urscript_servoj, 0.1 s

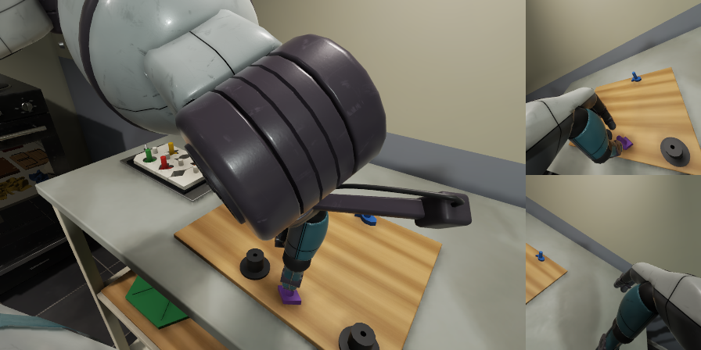R joints 10 66 83 126 80 -114 25, 383 -623 231, 1 0 -100, 94 -34 0, 119, tips 21 -14 152, 30 130 154, 6 130 155. L joints 147 -7 -91 121 81 -104 136, 431 -250 79, 0 0 -100, -99 -17 0, 13, tips 21 -35 153, 23 -81 155, 9 -54 93. Torso joints 279. Camera 175 -281 362, 83 24 -51, 29 -96 3
servoj([0.1690, 1.1587, 1.4565, 2.1986, 1.3947, -1.9920, 0.4359]) # right
rq_move(0) # right
set_thumb([0.021, -0.014, 0.152]) # right
set_index([0.030, 0.130, 0.154]) # right
set_middle([0.006, 0.130, 0.155]) # right
servoj([2.5670, -0.1171, -1.5832, 2.1204, 1.4074, -1.8142, 2.3670]) # left
rq_move(228) # left
set_thumb([0.021, -0.035, 0.153]) # left
set_index([0.023, -0.081, 0.155]) # left
set_middle([0.009, -0.054, 0.093]) # left
set_torso([0.279])

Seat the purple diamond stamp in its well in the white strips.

servoj([2.5643, -0.1188, -1.5859, 2.1216, 1.4044, -1.8128, 2.3704]) # left
rq_move(229) # left
